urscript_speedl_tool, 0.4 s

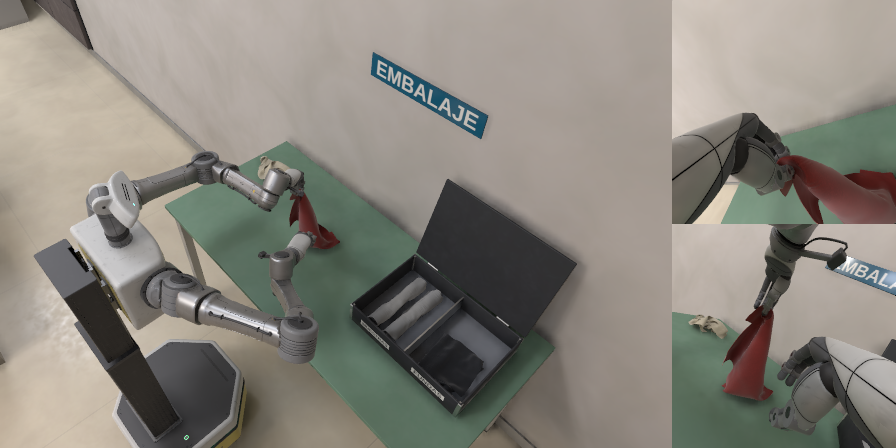R -95 1404 1135, 8 90 43, 45 -42 79, 41, tips 14 22 134, 25 79 135, 7 79 136, -11 80 132. L -115 1325 1345, 5 98 17, -31 18 -93, 0, tips 18 -47 132, 24 -60 135, 6 -58 134, -11 -54 131. Base. Camera 1603, 2 75 67, 100 -2 0

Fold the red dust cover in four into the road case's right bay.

speedl(in_tool([0.077, 0.024, 0.034, -0.18, 0.19, 0.54]), a=5) # right
rq_move(154) # right
set_thumb([0.000, 0.000, 0.000]) # right
set_index([0.000, 0.000, 0.000]) # right
set_middle([0.000, 0.000, 0.000]) # right
set_ring([0.000, 0.000, 0.000]) # right
speedl(in_tool([0.000, 0.000, 0.000, 0.00, 0.00, 0.00]), a=5) # left
rq_move(255) # left
set_thumb([0.000, 0.000, 0.000]) # left
set_index([0.000, 0.000, 0.000]) # left
set_middle([0.000, 0.000, 0.000]) # left
set_ring([0.000, 0.000, 0.000]) # left
set_base([0.000, 0.000, 0.000])
